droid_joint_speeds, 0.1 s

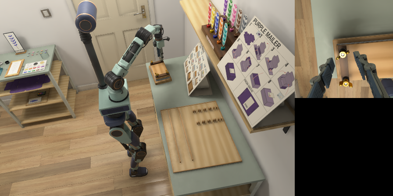R joints -31 53 33 74 -30 61 -127, 420 463 131, -1 0 -100, 25 -97 -1, 50. Torso joints 425. Base. Camera 211 -1180 1399, 1 68 -73, 98 -15 -12

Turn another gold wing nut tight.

[0.04, 0.13, 0.07, 0.02, -0.18, -0.10, -0.57, 0.63, 0.000, 0.000, 0.000, 0.00]
